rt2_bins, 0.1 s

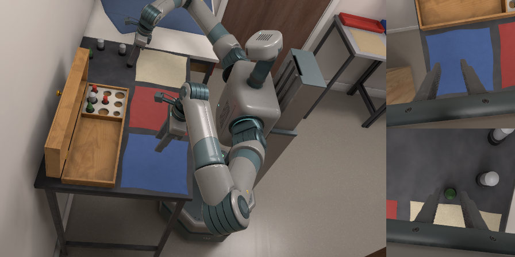R 552 -297 48, 25 0 -97, 0 -100 0, 44. L 409 276 179, 24 0 -97, 0 -100 0, 44. Base. Camera 510 915 1054, -19 -62 -76, -97 2 23

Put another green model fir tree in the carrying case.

0 128 128 126 128 128 128 167 128 128 128 128 128 128 167 128 128 128
